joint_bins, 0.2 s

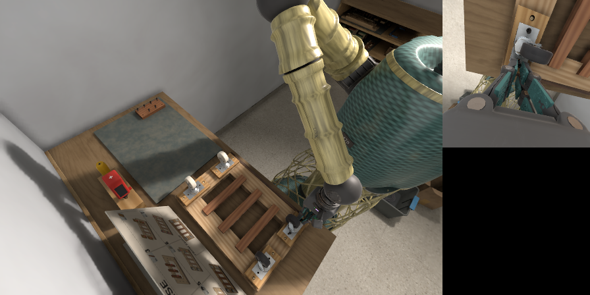R joints 125 0 60 126 -73 -48 86, 415 168 951, 0 0 -100, 42 -91 0, 8. Torso joints 666. Base. Camera 821 259 1652, -25 -52 -81, -94 33 8

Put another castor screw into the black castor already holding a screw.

128 127 127 128 127 129 129 0 128 128 128 128
